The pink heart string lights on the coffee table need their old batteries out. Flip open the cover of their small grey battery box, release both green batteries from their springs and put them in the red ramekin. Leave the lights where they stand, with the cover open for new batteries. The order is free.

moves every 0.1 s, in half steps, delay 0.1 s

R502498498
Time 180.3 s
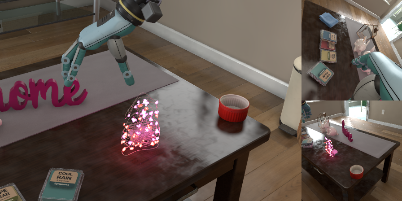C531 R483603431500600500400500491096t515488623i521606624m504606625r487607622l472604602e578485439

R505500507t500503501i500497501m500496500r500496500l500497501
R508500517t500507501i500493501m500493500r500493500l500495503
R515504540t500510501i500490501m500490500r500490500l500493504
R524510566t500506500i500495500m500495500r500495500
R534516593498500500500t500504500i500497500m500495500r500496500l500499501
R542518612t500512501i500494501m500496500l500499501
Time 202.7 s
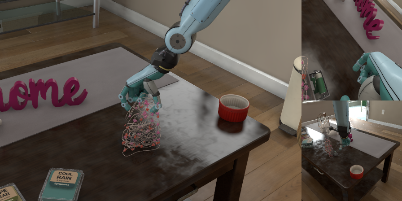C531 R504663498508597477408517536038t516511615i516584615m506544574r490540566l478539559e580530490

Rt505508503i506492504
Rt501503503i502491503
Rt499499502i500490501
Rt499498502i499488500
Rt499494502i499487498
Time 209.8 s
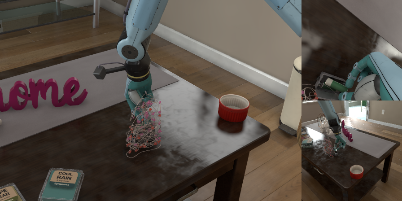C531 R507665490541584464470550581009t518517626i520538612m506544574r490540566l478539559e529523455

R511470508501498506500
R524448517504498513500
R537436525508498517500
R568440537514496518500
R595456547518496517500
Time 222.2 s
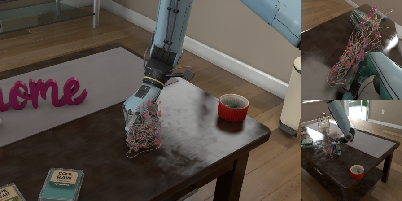C531 R507672482508598481431492428031t516515608i516578609m506544571r490541563l479539557e531541470

hold
R502500500500502502500
R502498500497508506500
R500498502495516507500t500504499i501496499
R499496504495522509500t500505499i501495499m500500499r500500499
R497496504495522507500l500500499
R500496502497520506500t500506499i501494498m500500499r500500499
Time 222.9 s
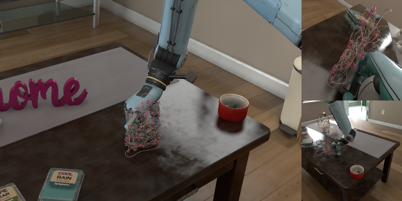C531 R507672482502597478425487436030t516516608i516578609m506544570r490541562l479539556e534541473

R500496502i501493498m500500499r500500499
Rt500507500i501492498m500500499r500500499l500501499
Ri501491497m500500499r500500499
Rt501508499m500500499r500501499
Rt501509499i501490497m500500499r500501499l501500499
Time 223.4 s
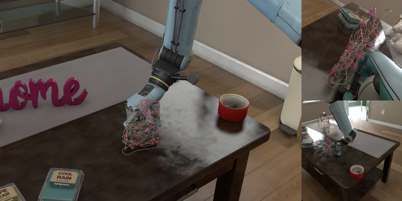C531 R506672483500597477421486440030t516516608i516578609m506544569r490541561l478540555e535541474

Rt501510498m500500498r499500499
Rt501511498i502489497r499500499l500500499
Ri502488496r500500499
Rt501512498r500501499l500500499
Rt501511498i502489496m500500499
Rt500504500i500495499
R502496498t500499500i500500501m500500501r500499501l500500501
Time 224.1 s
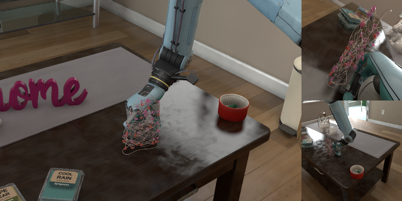C531 R506672483500597477421486440030t516516608i516578609m507544566r490542559l478540553e535541474

R502494498t500499501i500501501m500500501
Rt500499502i500501502
R502488498t500498503i500502503m500500502r500500501l500500501
R502480500t499497503i499502503m500500504r500500502l500500502
R497472504500504498500t500498502m500500505
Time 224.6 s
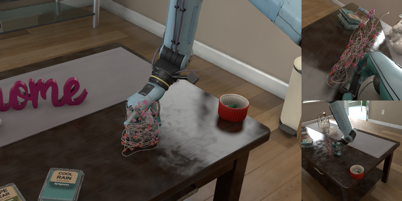C531 R507671483500597477421486440034t515513611i516581613m506544569r490541561l478540555e535540473

R491468509503510494500m500500504r500500502
R482464516506520487500m500500503r500500502l500500502
R473464525509528479500r500500502
R468466530511536475500r500500502
R468470530512540473500m500500501l501500501
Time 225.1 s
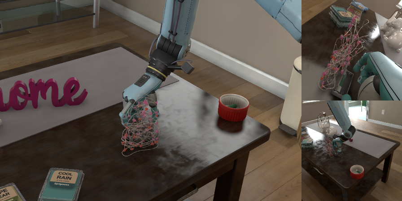C531 R503665486506598480413496451035t516512612i515581613m506543574r490541564l478540558e533534468

R474476527509544477500r500499501e485468462
R481482520507546479500r500499501
R490488517506548483500l500499501
R494494511504550484500r500500501
R497496510504550484500
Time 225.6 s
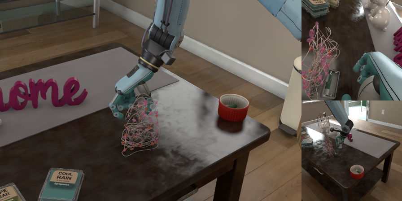C531 R499662491515597481403511481035t516512612i515581613m506543574r490540566l478539559e530528461

R497496510504550486500
R499496510504550486500l501500500
R499496510504550486500
R498498512504550484500
R499498510504548484500
